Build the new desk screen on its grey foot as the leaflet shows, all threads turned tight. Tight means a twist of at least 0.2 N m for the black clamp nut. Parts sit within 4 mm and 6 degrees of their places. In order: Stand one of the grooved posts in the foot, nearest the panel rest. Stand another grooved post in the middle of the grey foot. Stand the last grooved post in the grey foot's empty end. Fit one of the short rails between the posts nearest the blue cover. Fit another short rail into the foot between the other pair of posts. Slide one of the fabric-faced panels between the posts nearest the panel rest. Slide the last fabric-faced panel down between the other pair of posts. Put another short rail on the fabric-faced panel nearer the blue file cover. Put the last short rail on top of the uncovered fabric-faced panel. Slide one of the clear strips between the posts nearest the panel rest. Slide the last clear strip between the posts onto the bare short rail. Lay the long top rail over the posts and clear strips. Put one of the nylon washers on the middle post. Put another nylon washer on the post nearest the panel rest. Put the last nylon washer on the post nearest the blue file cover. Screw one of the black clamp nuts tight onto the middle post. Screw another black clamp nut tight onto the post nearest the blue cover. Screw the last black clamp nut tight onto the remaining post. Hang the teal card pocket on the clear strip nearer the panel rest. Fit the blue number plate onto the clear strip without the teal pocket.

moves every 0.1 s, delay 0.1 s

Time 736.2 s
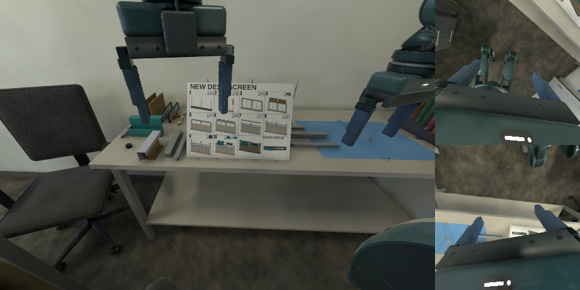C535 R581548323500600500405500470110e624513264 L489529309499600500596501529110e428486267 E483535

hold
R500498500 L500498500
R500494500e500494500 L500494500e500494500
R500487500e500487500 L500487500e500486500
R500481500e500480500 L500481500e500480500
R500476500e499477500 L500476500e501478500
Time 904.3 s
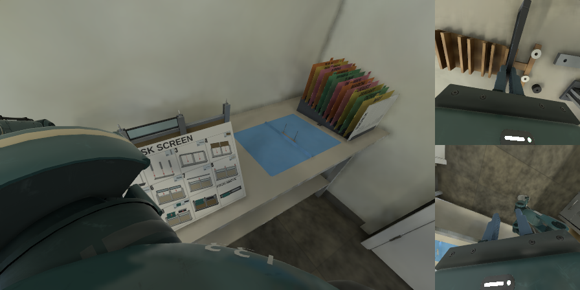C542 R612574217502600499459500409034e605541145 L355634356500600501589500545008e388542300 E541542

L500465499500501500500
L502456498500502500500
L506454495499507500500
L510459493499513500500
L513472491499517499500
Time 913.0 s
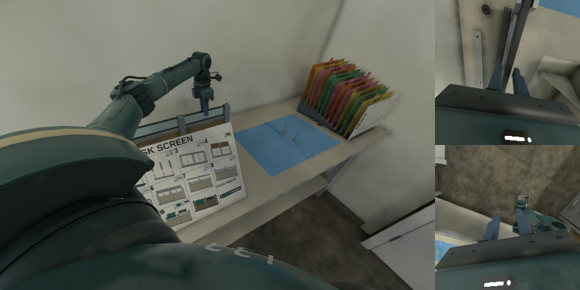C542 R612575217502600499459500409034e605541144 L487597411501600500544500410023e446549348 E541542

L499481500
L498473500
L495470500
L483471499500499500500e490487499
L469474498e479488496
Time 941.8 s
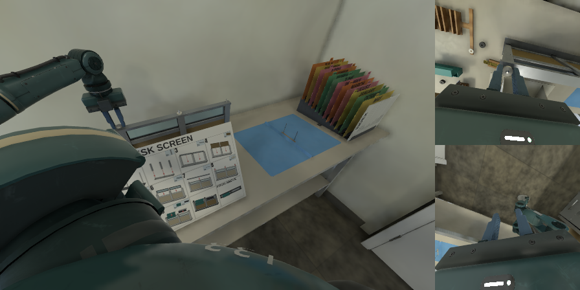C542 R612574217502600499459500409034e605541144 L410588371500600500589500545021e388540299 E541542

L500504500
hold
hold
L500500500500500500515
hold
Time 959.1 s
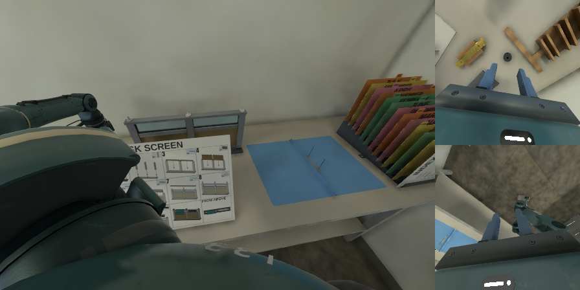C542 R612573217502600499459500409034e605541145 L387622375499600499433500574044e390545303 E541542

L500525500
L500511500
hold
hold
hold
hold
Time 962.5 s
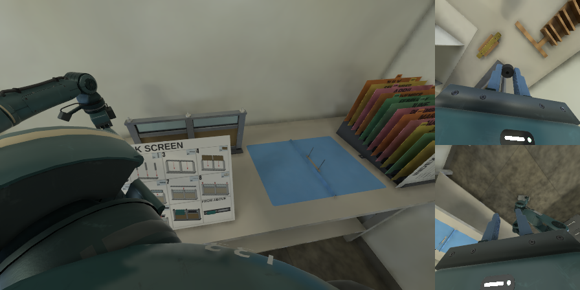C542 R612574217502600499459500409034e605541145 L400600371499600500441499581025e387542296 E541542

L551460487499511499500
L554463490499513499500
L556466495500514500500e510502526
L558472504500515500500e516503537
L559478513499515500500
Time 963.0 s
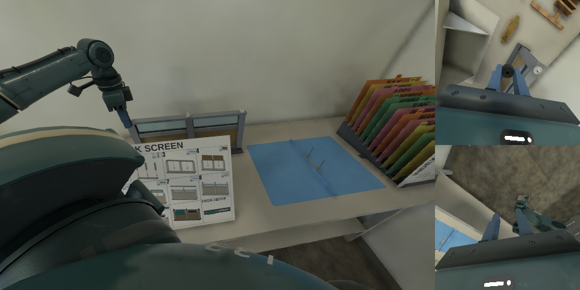C542 R612574217502600499459500409034e605541145 L426579365499600500460499592025e389541302 E541542

L559488523499516499500
L556498532500516499500
L552506539500516500500
L548510542500515500500
L542511539501513500500
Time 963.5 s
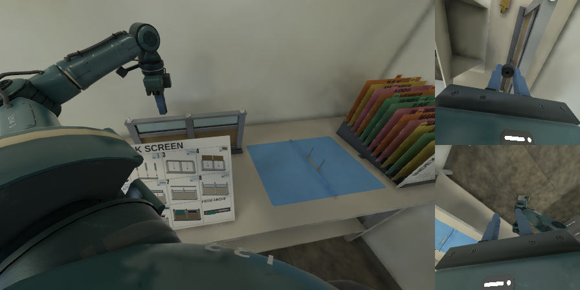C542 R612574217502600499459500409034e605541145 L455574378499600499487501599025e405540326 E541542

L534511533501511500500
L522512522501507500500
L511513512501504499500
L503509505
hold
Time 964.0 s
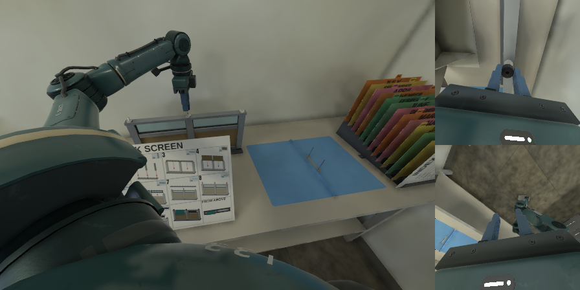C542 R612574217502600499459500409034e605541145 L471581392499600500504500600025e421542338 E541542

hold
hold
L500501500
L500503500
L500505500500500501500
L499506500
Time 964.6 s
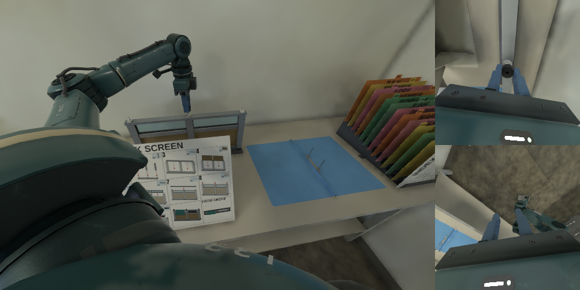C542 R612574217502600499459500409034e605541145 L471582392500600500504500600025e421542338 E541542

L500506500
L499505500
L500505500
L500505500
L500505500
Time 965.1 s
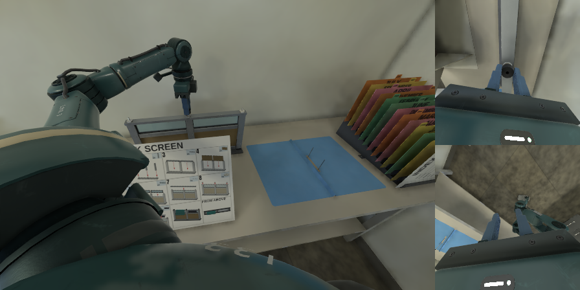C542 R612574217502600499459500409034e605541145 L471584392499600500504500600025e420543338 E541542

L500504500
L500503500
hold
hold
L500501500500511500504
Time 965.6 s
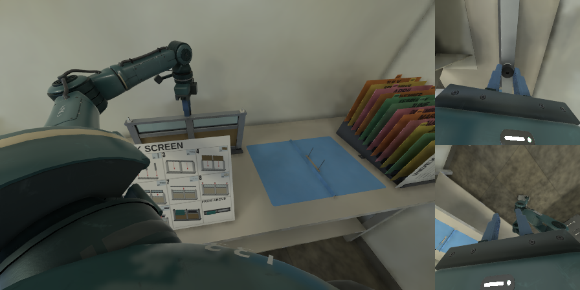C542 R612574217502600499459500409034e605541145 L471586392499600500504500600024e420543338 E541542

L500501500500524500500
L500501500500539500500
L500501500500550500500
L500501500499556500500e499498500
L500501500499557500500
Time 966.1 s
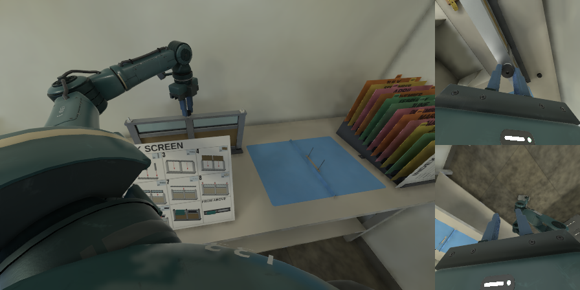C542 R612574217502600499459500409034e605541145 L471586392499600500568500573025e420543338 E541542

L500501500499556500500
L500501500500557501500
L500501500500556501500
L500501500499557500500
L500501500499557501500e500498501
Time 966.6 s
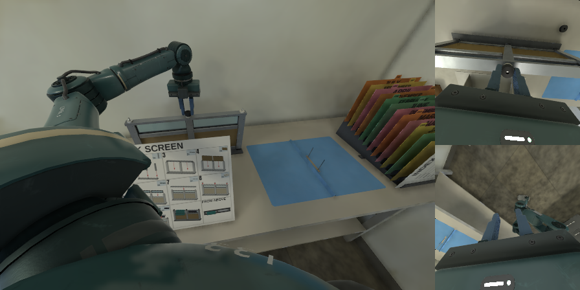C542 R612574217502600499459500409034e605541145 L471586392499600501600501491025e420543338 E541542

L500501500499556501500
L500501500499556500500
L500501500499557500500
L500501500500557500500
L500501500500557500500
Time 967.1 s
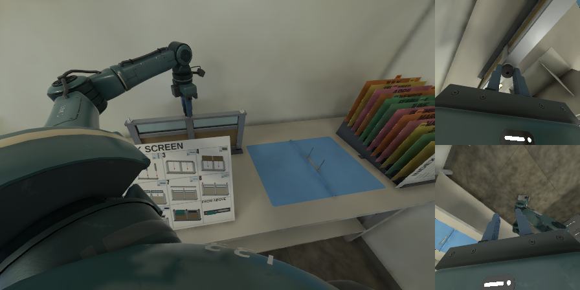C542 R612574217502600499459500409034e605541145 L471586392499600500546500411025e420543338 E541542

L500501500499557500500
L500501500499557501500e500498501
L500501500499557501500
L500501500499557500500
L500501500499557500500
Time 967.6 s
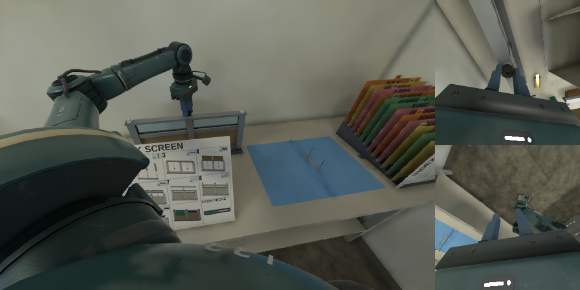C542 R612574217502600499459500409034e604541145 L471587392499600500449500414025e420543338 E541542

L500501500500557500500
L500501500500557500500
L500501500499557500500
Re500501500 L500501500499557500500e500497500
L500501500500554500500
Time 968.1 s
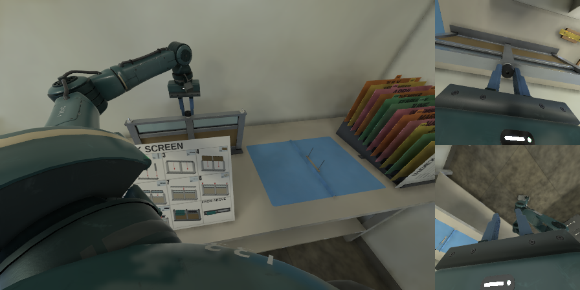C542 R612574217502600499459500409034e604541145 L471587392499600500400499498025e420544338 E541542

L500500500500545500500
L500500500500533501500
L500500500500518500500
L500500500500507500500
hold
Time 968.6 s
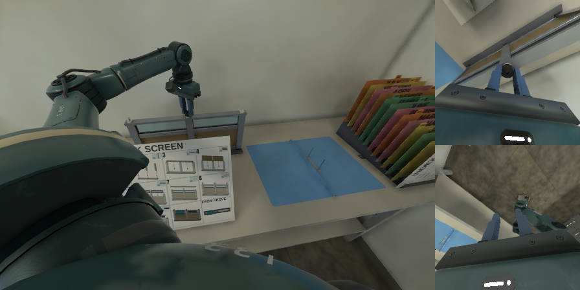C542 R612574217502600499459500409034e605541145 L471586392499600500416499555025e420543338 E541542

hold
L500500500500488500510
L500500500500475500500
L500500500500460500500
L500500500500449500500
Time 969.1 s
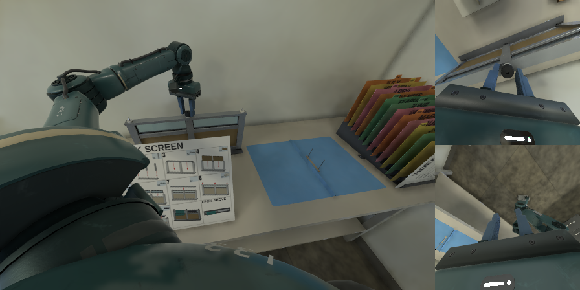C542 R612574217502600499459500409034e605541145 L471587392499600500406499535035e420543338 E541542

L500500500501443500500
L500500500501442500500
Re500501500 L500500500500442500500e500497500
L500500500500443500500
L500500500501442500500
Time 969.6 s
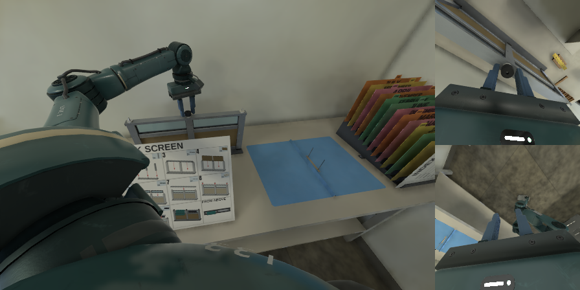C542 R612574217502600499459500409034e605541145 L471586392499600500421499439035e420543338 E541542

L500500500501441500500
L500500500500441500500
L500500500500443500500
L500500500500442500500
L500500500501443500500
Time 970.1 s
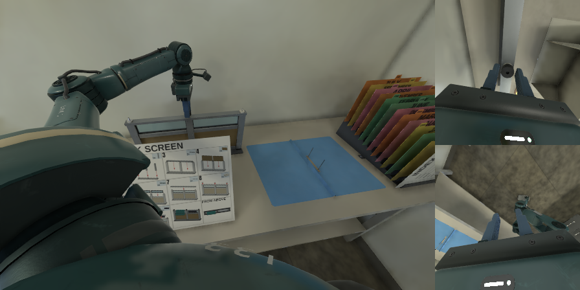C542 R612574217502600499459500409034e605541145 L471586392499600500513500401035e420543338 E541542

Re500501500 L500500500501443500500e499497500
L500500500501442500500
L500500500500441499500
L500501500500442499500
L500500500500443500500
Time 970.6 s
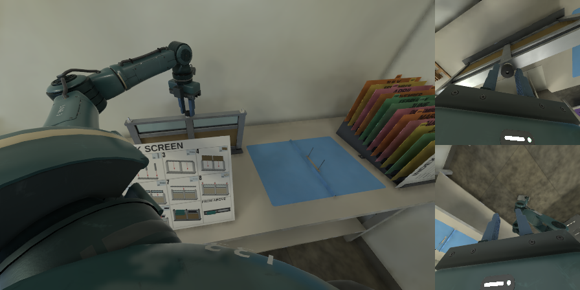C542 R612574217502600499459500409034e605541145 L471586392499600500592501460035e420543338 E541542

L500500500501443500500
L501500500501442500500
L500500499500442500500e499498500
L500500500500442500500
L500500500501442500500
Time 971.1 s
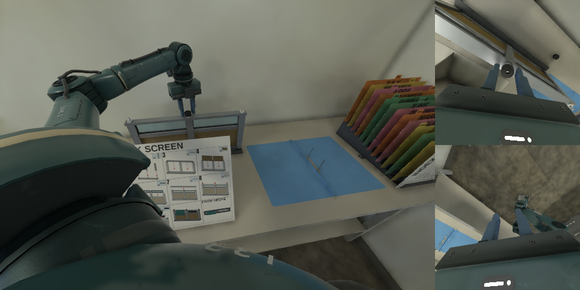C542 R612574217502600499459500409034e605541145 L471587392499600500581501558035e420543338 E541542

L500500500501442500500
L500500500501442500500
L500500500500442499500
L500500500500444499500
Re500501500 L500500500500453500500e499497500
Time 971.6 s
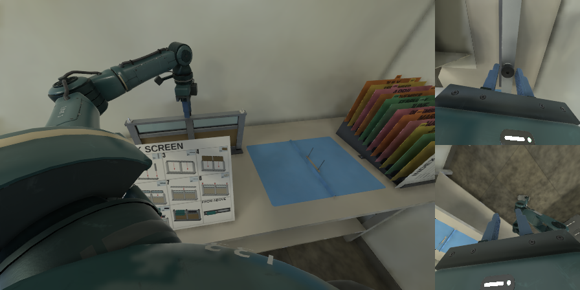C542 R612575217502600499459500409034e605541145 L471587392499600500491500600035e420544338 E541542

L500500500501468501486
L500500500500493500500
L500500500500517500500
L500500500500539500500
L501500499500552500495
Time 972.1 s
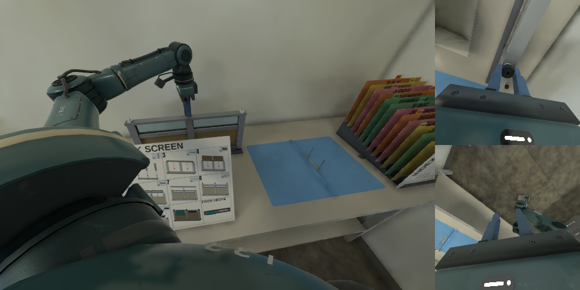C542 R612574217502600499459500409034e605541145 L471587392499600500473499596024e420543338 E541542

L501500499499557500500
L500500499499558500500
L500500499499558500500
L501500499499558500500
L501500499499558500500e500498501
